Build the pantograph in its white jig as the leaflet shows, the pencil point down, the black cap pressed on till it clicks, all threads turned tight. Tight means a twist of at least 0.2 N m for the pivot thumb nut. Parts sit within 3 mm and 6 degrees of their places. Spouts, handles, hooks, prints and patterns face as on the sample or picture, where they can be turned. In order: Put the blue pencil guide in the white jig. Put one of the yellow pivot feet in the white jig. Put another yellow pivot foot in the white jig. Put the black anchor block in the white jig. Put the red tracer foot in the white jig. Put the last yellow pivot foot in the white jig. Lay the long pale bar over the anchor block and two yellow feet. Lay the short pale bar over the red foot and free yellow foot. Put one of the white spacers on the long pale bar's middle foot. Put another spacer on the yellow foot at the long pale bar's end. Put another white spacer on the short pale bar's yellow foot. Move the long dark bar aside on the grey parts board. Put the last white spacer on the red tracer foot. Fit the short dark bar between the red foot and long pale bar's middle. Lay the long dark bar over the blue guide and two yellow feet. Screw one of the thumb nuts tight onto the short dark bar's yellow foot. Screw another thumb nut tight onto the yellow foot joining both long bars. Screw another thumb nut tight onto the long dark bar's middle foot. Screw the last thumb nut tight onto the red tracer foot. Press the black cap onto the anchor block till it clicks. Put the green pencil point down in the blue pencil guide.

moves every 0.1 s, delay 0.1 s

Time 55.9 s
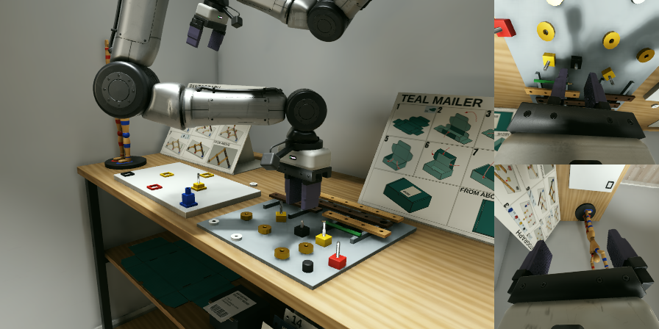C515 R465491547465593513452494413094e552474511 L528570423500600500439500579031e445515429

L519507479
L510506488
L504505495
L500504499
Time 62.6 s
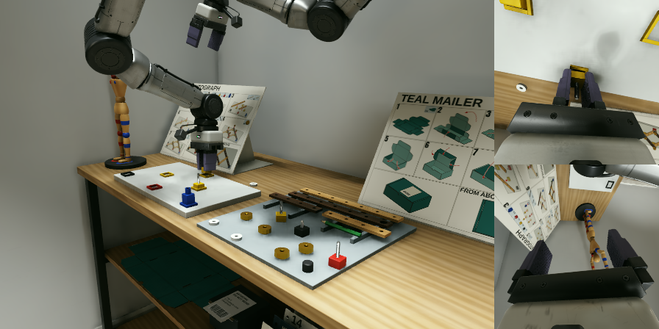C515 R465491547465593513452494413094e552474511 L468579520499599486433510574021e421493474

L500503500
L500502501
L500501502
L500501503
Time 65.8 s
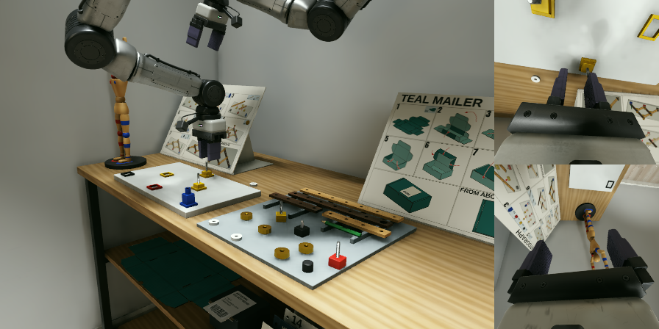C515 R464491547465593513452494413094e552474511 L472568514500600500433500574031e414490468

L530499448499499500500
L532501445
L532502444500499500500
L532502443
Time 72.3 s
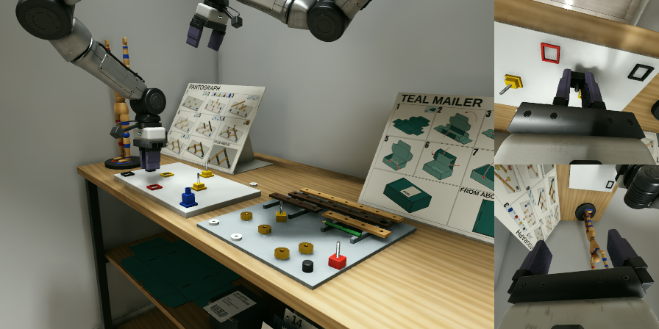C515 R465491547465593513452494413094e552474511 L428574507500599488433509574021e397474460

L463503534
L472505525499501500500
L480506517
L489506510
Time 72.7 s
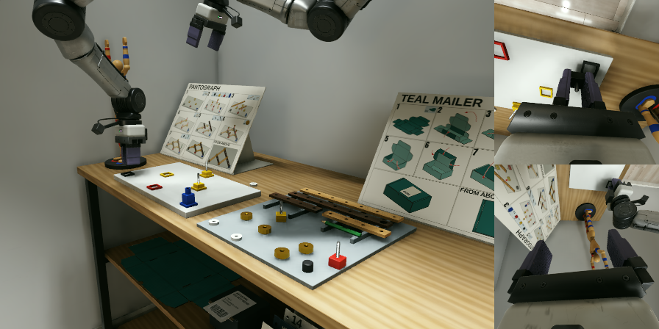C515 R465491547465593513452494413094e552474511 L411575522500599486433510574021e400475468

L496505504500500501500
L499503500
hold
hold
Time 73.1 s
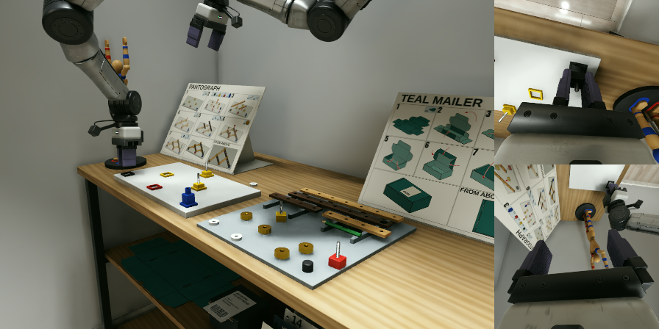C515 R465491547465593513452494413094e552474511 L408577524499599486433510574021e403477470

hold
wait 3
L500503500
L500505500
L501506500500500499500
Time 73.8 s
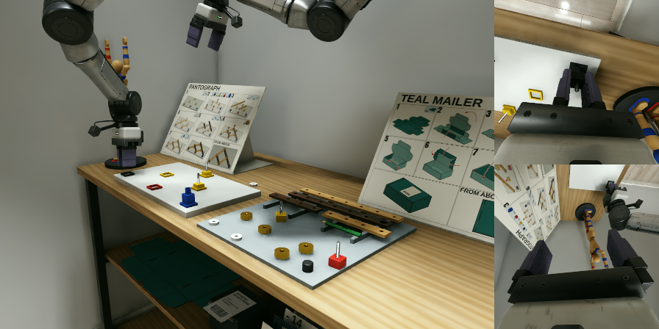C515 R465491547465593513452494413094e552474511 L408577524499599486433510574021e403477470

L500505500
L499505499
L500504500
L500503500
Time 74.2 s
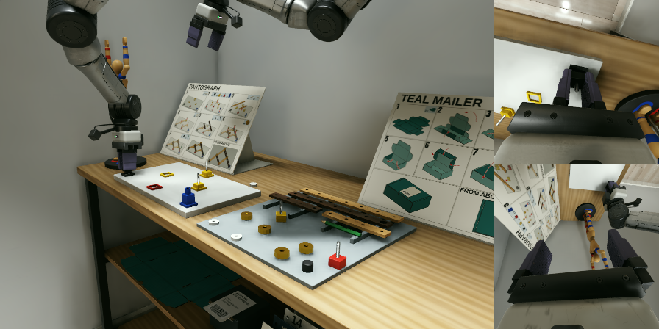C515 R465491547465593513452494413094e552474511 L408579524500599486433510574021e404478470

L500502501
L500501501
L501501502
L500501502501500500500
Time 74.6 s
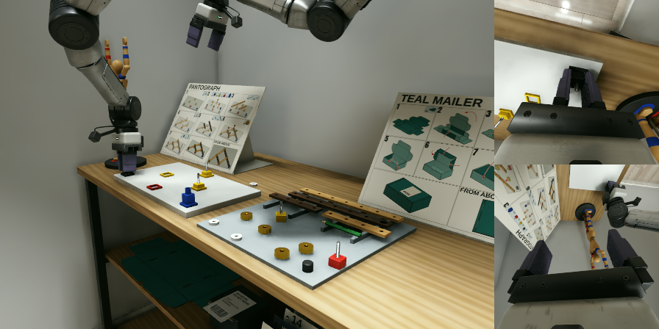C515 R465491547465593513452494413094e552474511 L408581524500599486433510574021e405479471

L500501501503500500500
L500502500507500499500
L500502500509500499500
L500502499508500499500
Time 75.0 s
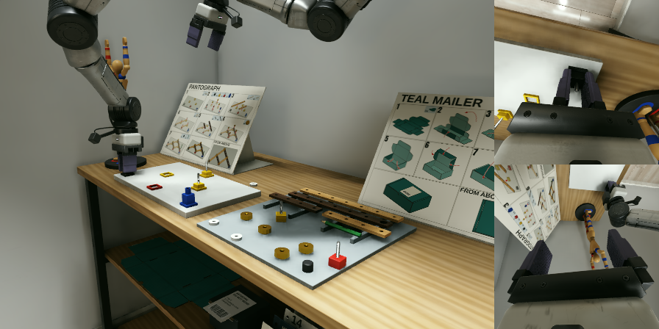C515 R465491547465593513452494413094e552474511 L408581524500600491433507574021e404479469

L500502499506500499500
hold
hold
hold
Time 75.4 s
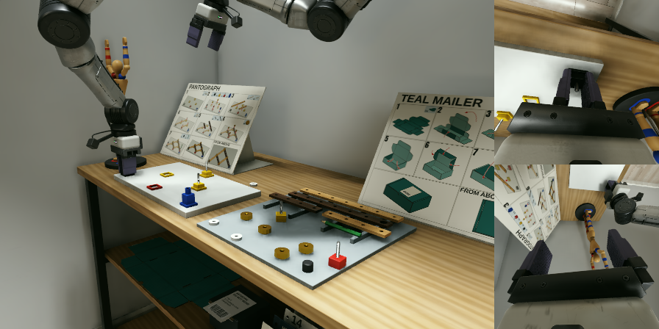C515 R465491547465593513452494413094e552474511 L408582524501600500433501575021e402479466

L500500500500500500510
hold
hold
hold
hold
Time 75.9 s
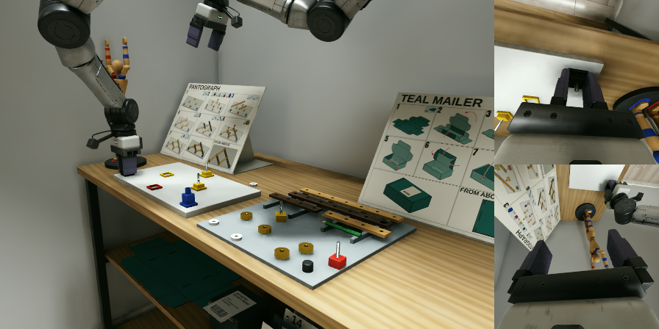C515 R465491547465593513452494413094e552474511 L408582524501600500433501575030e402479466

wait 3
L500497500
L500493500
L500487500500500501500
L501482498
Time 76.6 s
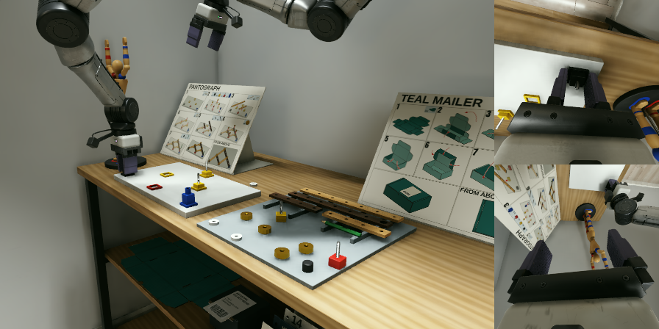C515 R465491547465593513452494413094e552474511 L408581524501600500433501575031e401478465

L507479493
L513479486
L522484476500499499500
L529489468
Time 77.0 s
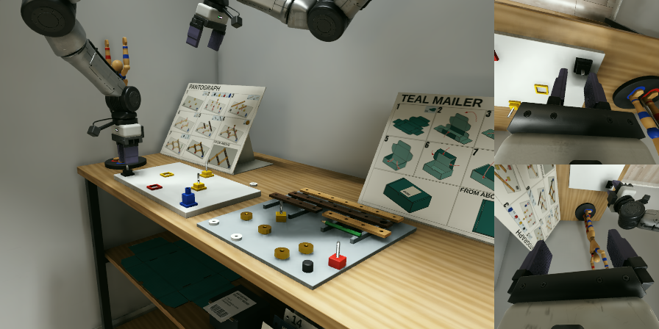C515 R465491547465593513452494413094e552474511 L411572521500600500433500575031e396472462

L536495461500499500500
L541499456e494497487
L544501453499499500500e497502488
L544500453
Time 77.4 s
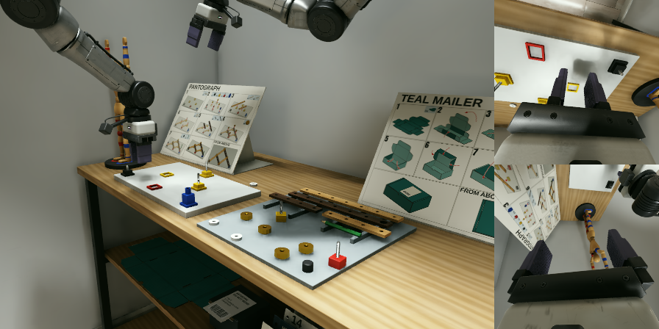C515 R465491547465593513452494413094e552474511 L427569506500600500432500574031e392469454

L544501453500498500500
L544501454
L544501454500499499500
L544500454
